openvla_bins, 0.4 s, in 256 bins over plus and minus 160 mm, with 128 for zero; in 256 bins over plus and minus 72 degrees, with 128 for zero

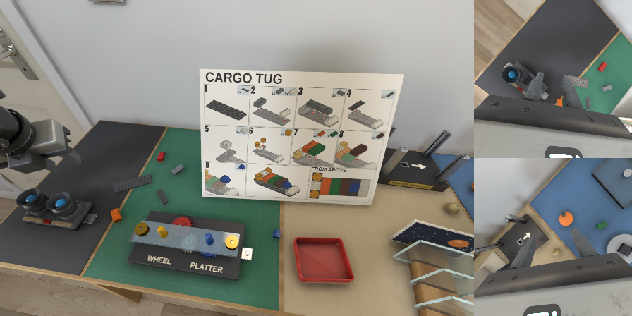R 574 -4 425, 22 37 90, 79 48 -39, 70. L -367 8 440, -15 33 93, 93 -27 24, 37. Base. Camera 1264, 0 -68 -74

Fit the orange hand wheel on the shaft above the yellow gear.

159 159 164 128 130 125 162 128 128 128 128 128 128 86 128 128 128
